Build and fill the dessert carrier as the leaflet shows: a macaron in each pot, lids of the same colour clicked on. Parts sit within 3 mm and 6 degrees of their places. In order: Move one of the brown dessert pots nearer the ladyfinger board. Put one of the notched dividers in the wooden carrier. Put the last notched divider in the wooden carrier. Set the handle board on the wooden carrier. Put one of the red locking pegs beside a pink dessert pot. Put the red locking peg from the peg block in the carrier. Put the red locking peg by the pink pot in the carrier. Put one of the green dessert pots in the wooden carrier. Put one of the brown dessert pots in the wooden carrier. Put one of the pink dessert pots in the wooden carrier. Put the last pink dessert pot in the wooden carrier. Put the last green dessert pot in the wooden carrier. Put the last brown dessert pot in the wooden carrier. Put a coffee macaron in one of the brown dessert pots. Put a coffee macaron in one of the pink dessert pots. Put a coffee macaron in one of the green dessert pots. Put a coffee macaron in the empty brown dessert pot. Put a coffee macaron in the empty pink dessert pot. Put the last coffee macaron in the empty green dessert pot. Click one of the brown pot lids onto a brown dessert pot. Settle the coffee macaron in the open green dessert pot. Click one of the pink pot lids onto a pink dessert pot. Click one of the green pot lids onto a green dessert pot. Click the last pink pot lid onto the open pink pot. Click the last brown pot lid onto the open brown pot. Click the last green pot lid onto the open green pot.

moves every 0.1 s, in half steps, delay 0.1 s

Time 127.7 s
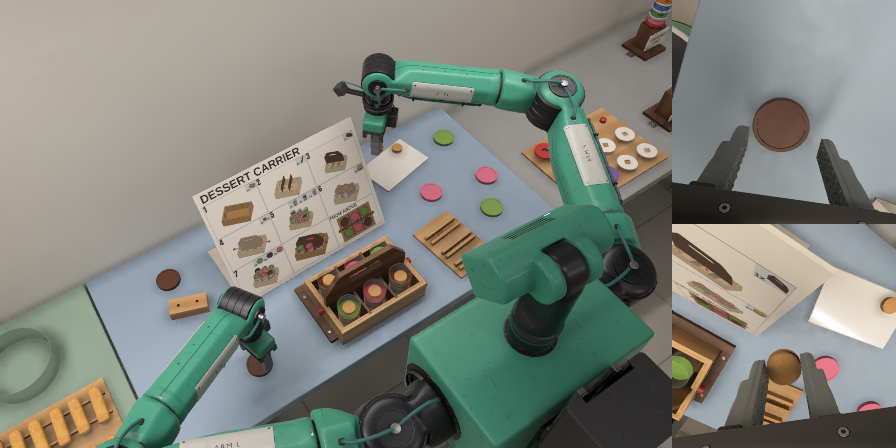C553 R517766501500600500533500595029e610719493 L450810392500600500426500567061e418731308

R476498378500544500500
R476498378500542500500
R474498379498542501500
R475502381498540501500
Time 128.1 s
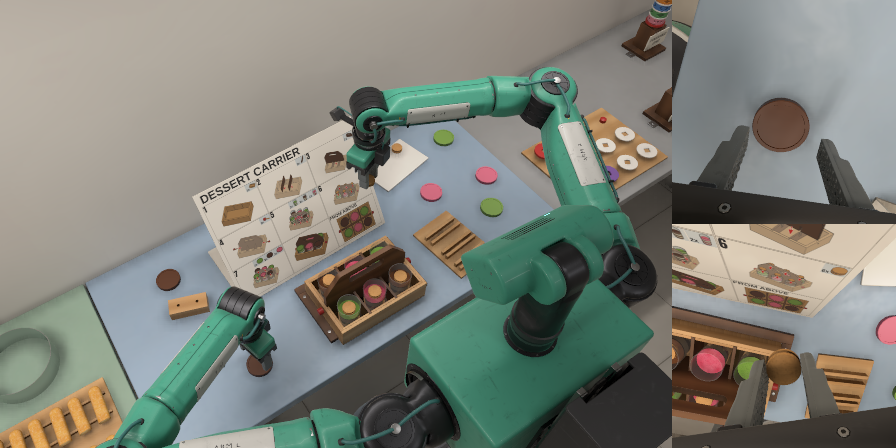C553 R511766471500600500564500577029e603715491 L450810392500600500426500567061e418731308

R477512386498536501500
R480526398497530499500e448494485
R486542417498526501500
R489562435500522500500
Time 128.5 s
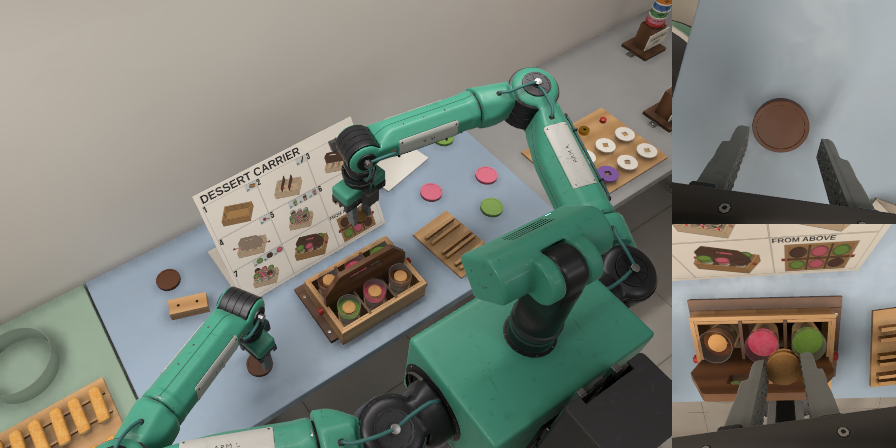C553 R506772453500600500578500563029e593714488 L450810392500600500426500567061e418731308

R493582451500520500500
R496590469498516501500
R500588485
R502574495
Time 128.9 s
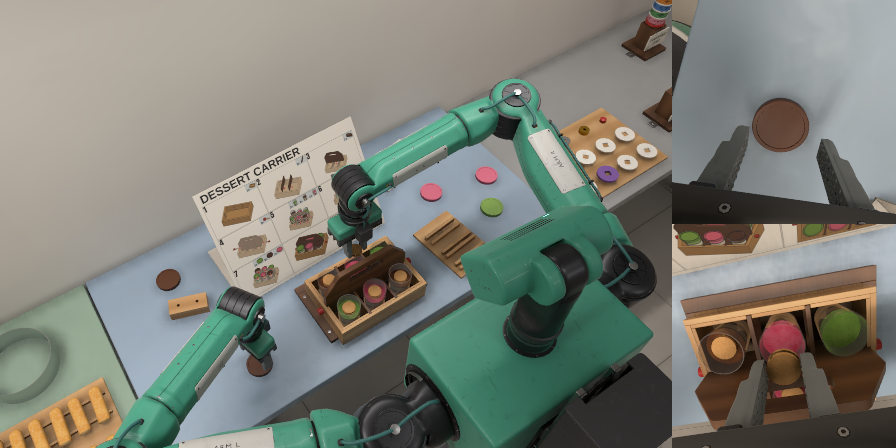C553 R505793445500600499584500554029e587722488 L450810392500600500426500567061e418731308

R503550497
R504526498
R502508499
hold
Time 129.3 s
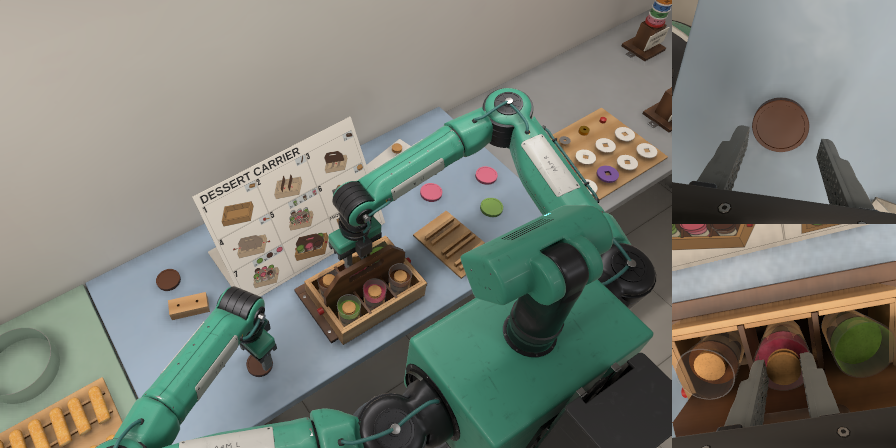C553 R505798445500600499584500554029e586727488 L450810392500600500426500567061e418731308

hold
R503500497503500501500
hold
hold
hold
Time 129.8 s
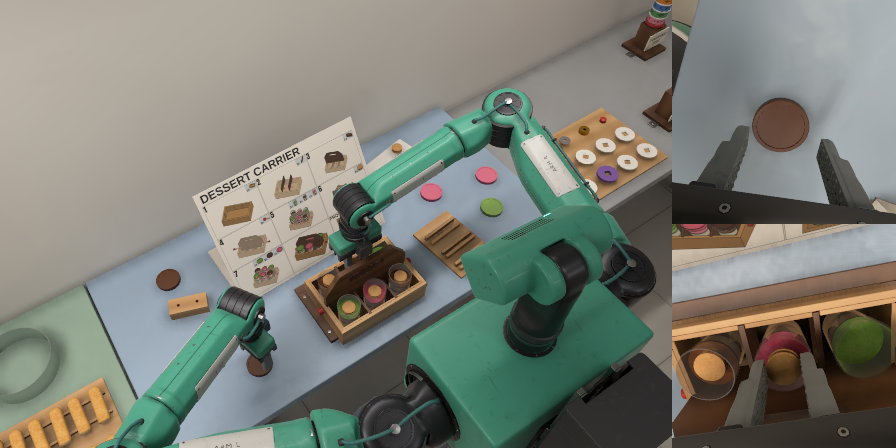C553 R505798445500600500584500554029e586726488 L450810392500600500426500567061e418731308

R502498499500500500509
hold
hold
hold
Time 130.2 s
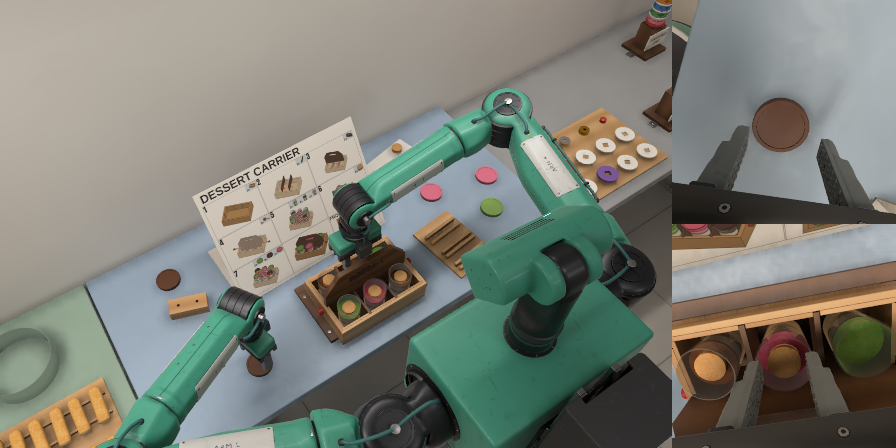C553 R505798445500600500584500554038e586726488 L450810392500600500426500567061e418731308

R504488498
R502472499
R491464495
R474468485
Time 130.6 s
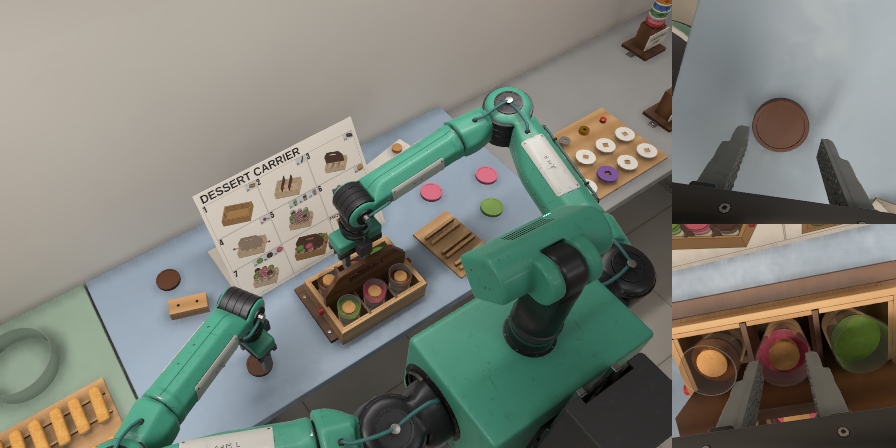C553 R504794445500600500584500554038e585724487 L450810392500600500426500567061e418731308

R457480474
R441494466
R441504468
R457512474
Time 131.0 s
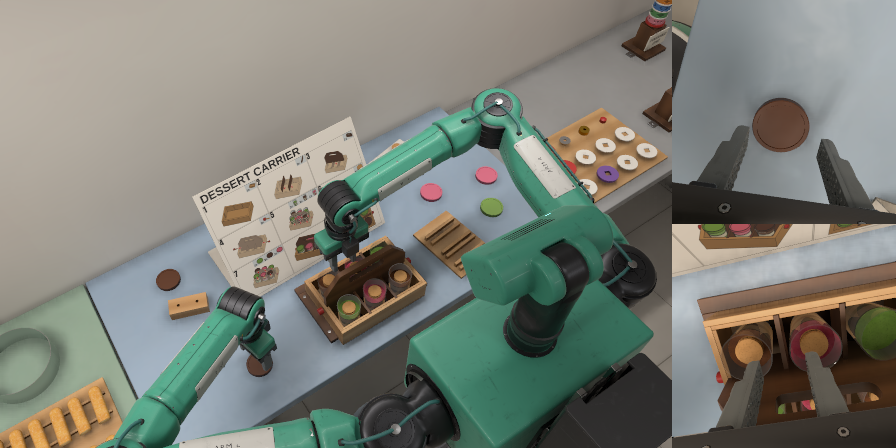C553 R494791439500600500584500554038e573724482 L450810392500600500426500567061e418731308

R479512487
hold
R502500499501500502500
R502498499
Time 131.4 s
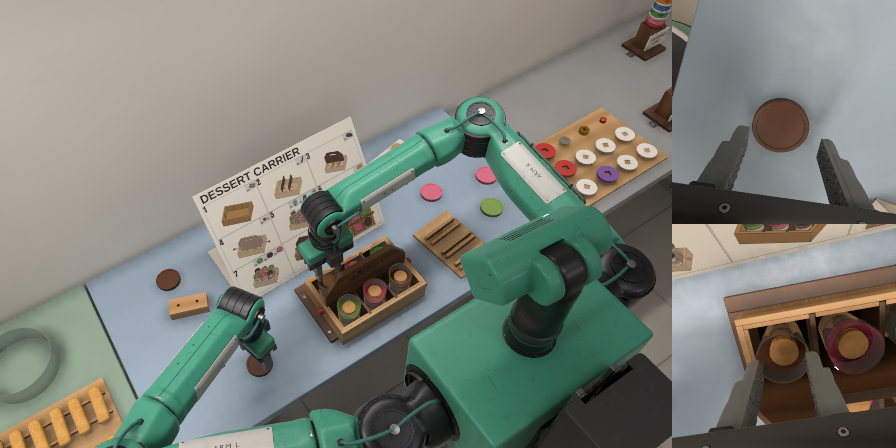C553 R489794437500600500584500554038e570725480 L450810392500600500426500567061e418731308

hold
R502498499500500500462
hold
hold
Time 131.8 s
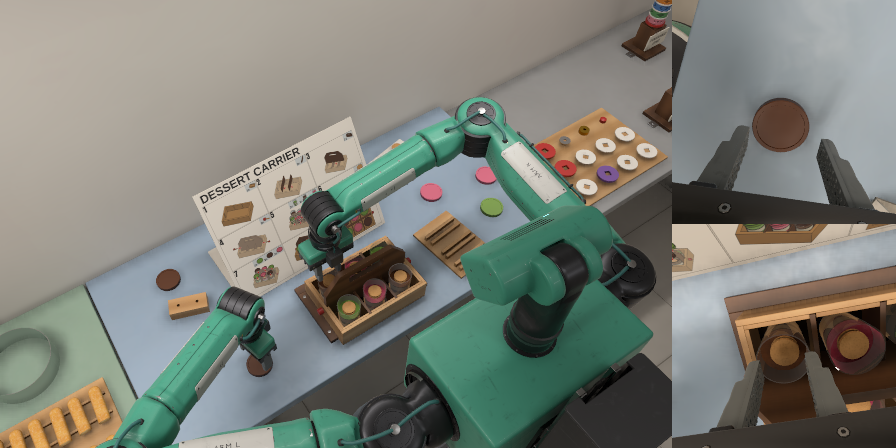C553 R489794437500600500584500554017e570725480 L450810392500600500426500567061e418731308

hold
R504506498
R504524498
R503532501
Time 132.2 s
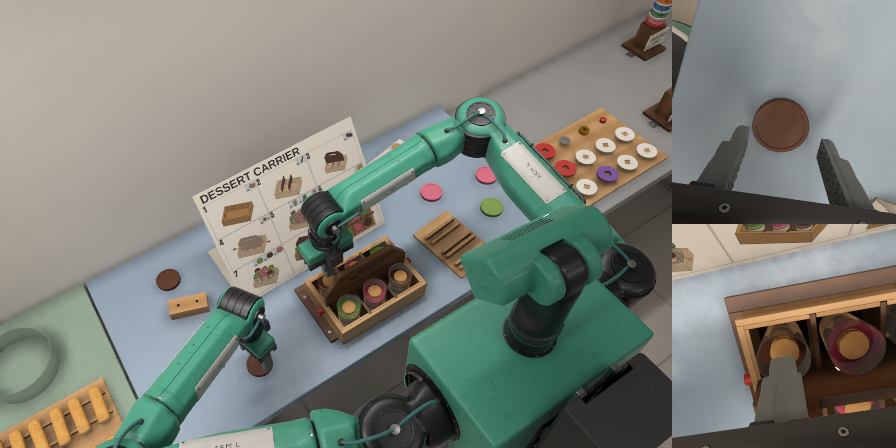C553 R489795437500600500584500554000e570726480 L450810392500600500426500567061e418731308

R503528501498500501500
R504518498
R503506497500500500500
R502500495
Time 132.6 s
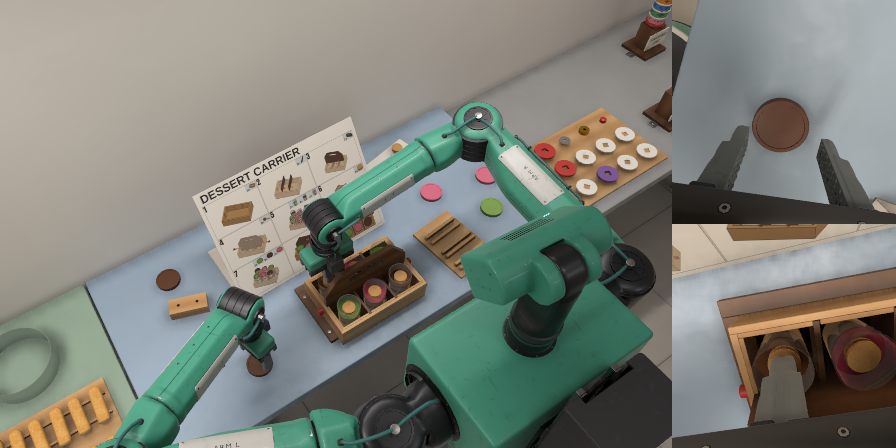C553 R489800437500600499584501554000e570729481 L450810392500600500426500567061e418731308

R503500492
hold
hold
R503494497
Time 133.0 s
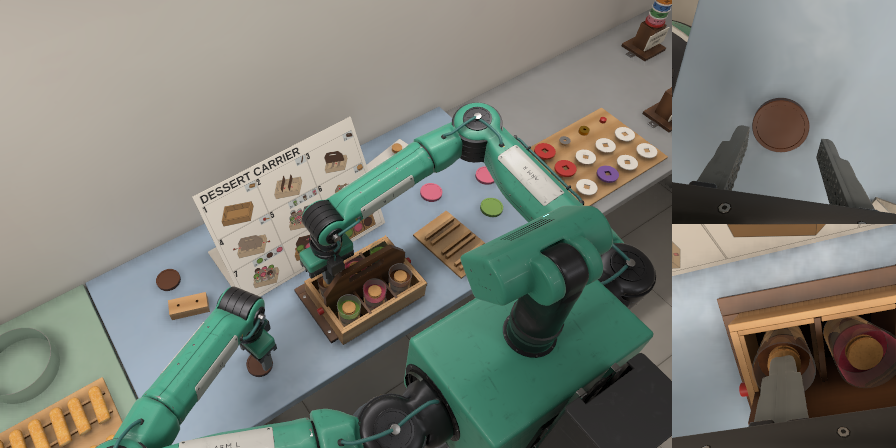C553 R489800436500600500584500554000e570729480 L450810392500600500426500567061e418731308

R503484497
R502472499
R503464501
R503468501
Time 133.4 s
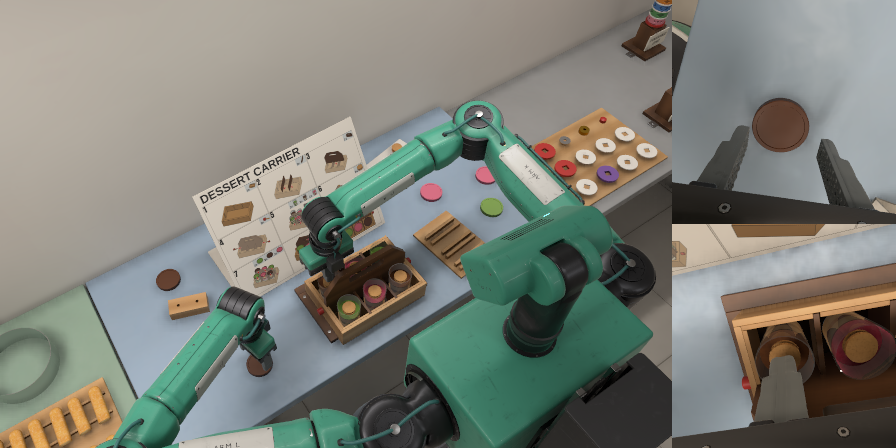C553 R489794436500600500584500554000e570726480 L450810392500600500426500567061e418731308

R504484498
hold
R502498499
hold
R503486501500500500540e502488499
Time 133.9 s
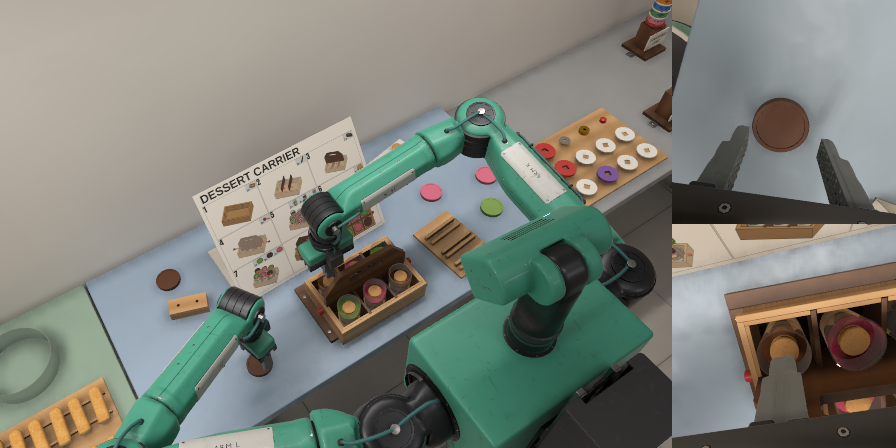C553 R489793436500600500584500554000e570725480 L450810392500600500426500567061e418731308

R503464501500500500540
R506438508500498500534
R511416521500492500500
R519412540500486500500
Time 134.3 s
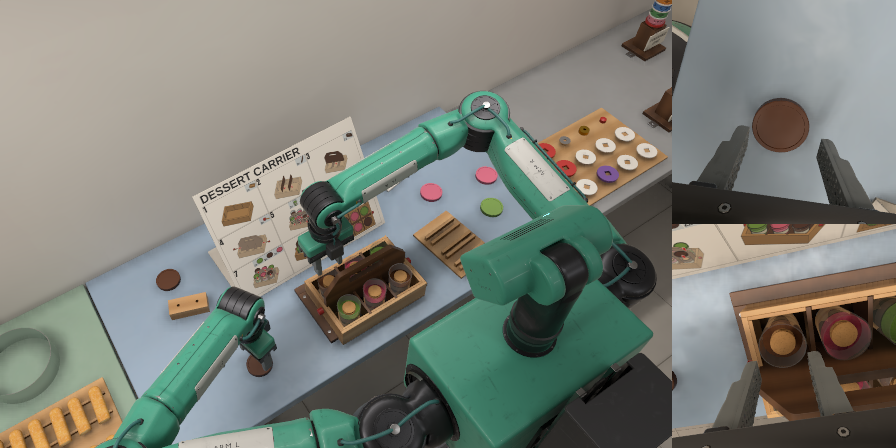C553 R490782438500600500583500556042e573719480 L450810392500600500426500567061e418731308

R526422558500482500500
R535438581500476500500
R542458597500470500500
R548474612500464500500
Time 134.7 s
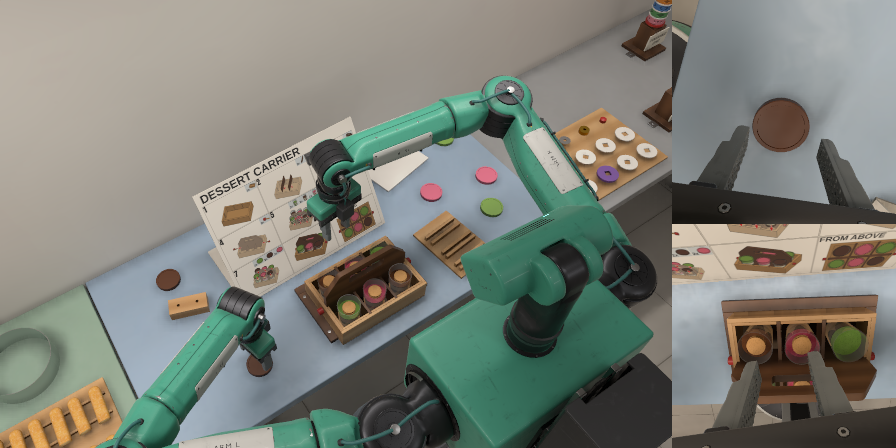C553 R497768455500600500571500570042e585714485 L450810392500600500426500567061e418731308

R548486617500462500500
R549492618500458500500
R549492620500456500500
R550492618500454500500
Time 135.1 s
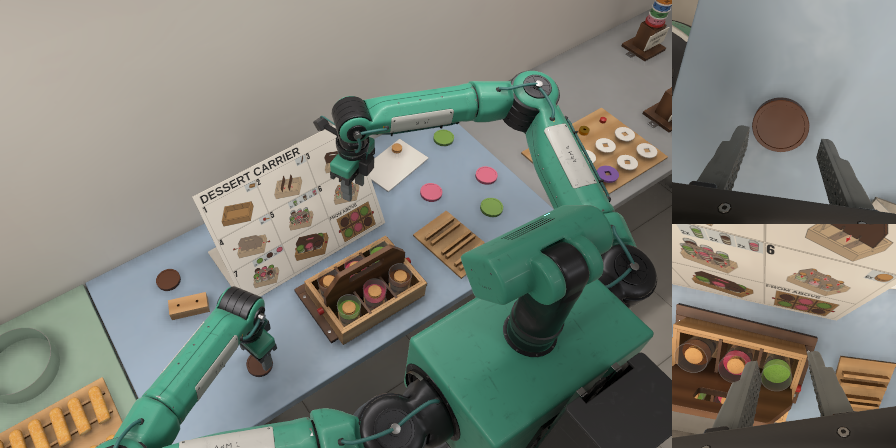C553 R508765484500600499543501590042e599718491 L450810392500600500426500567061e418731308

R550492618500452500500
R549492618500452500500
R549492620502452499500
R549492620503452501500
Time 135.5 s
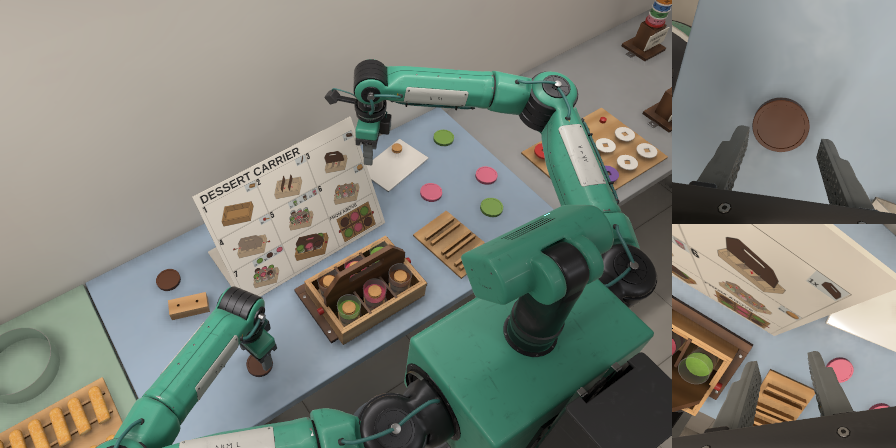C553 R517764506500600499513501599042e608720493 L450810392500600500426500567061e418731308

R551492619501452502500
R550494618500454500500
R549498618500456500500
R545508609503460501500
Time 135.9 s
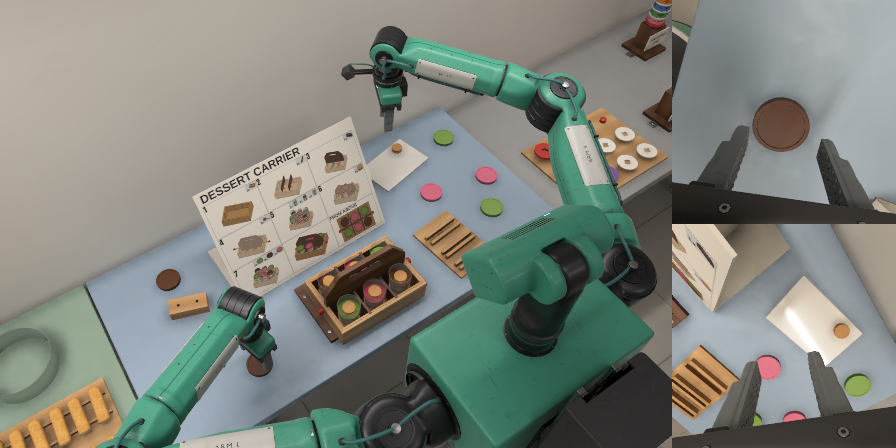C553 R527763533500600499479501598042e611722493 L450810392500600500426500567061e418731308

R539524594503466501500
R532544578502470499500
R524566559500474500500
R517590541503476501500
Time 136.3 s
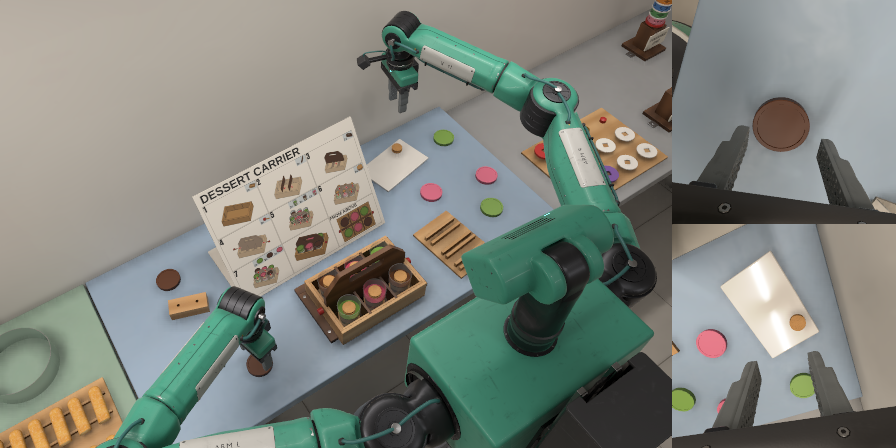C553 R534772550500600499457501590042e608727494 L450810392500600500426500567061e418731308

R511608521503476501500
R507616508500482500500
R503616503500492500500e491550499
R502600499
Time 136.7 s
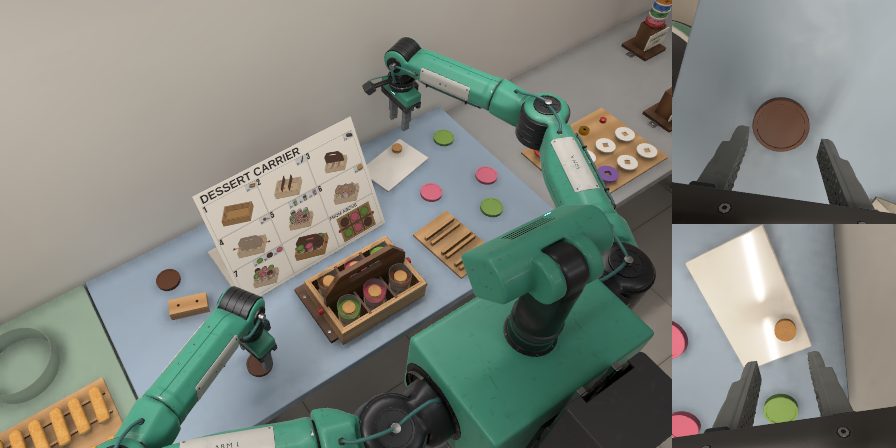C553 R536800554500600499446501584042e608738494 L450810392500600500426500567061e418731308

R501570497
R500542496
R501516497
hold
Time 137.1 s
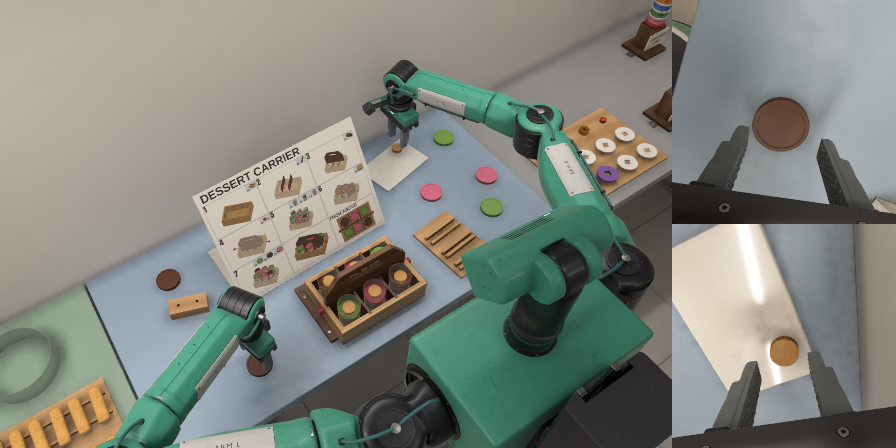C553 R536808554500600500446500584042e607743494 L450810392500600500426500567061e418731308

hold
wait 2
R502514499
R502530499
R501534497
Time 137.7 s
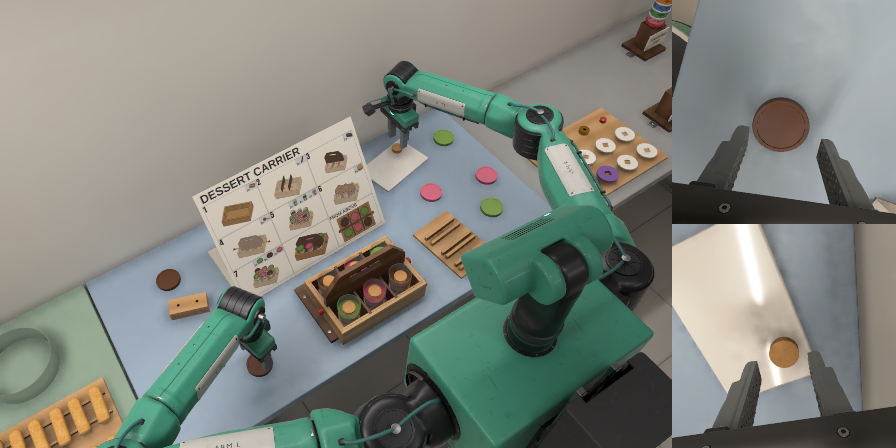C553 R536810554500600500446500584042e607745494 L450810392500600500426500567061e418731308

R501528497
R502516499
hold
hold
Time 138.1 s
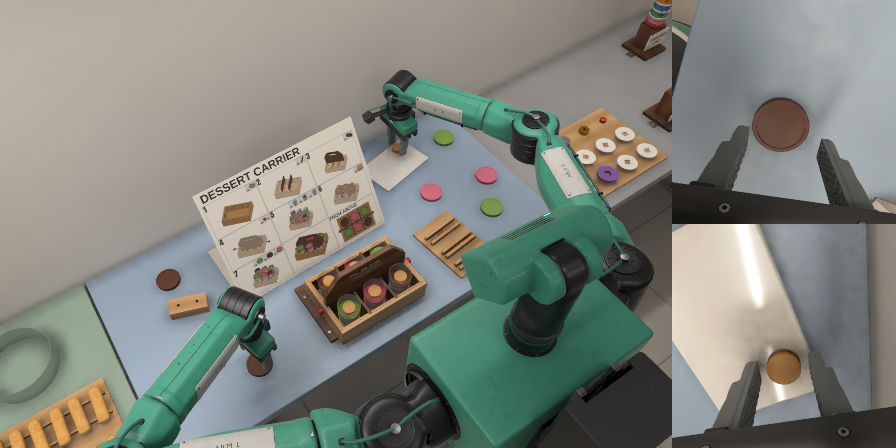C553 R535815554500600500446500584042e606747494 L450810392500600500426500567061e418731308

hold
R503498497500500500486
hold
hold
R502498499
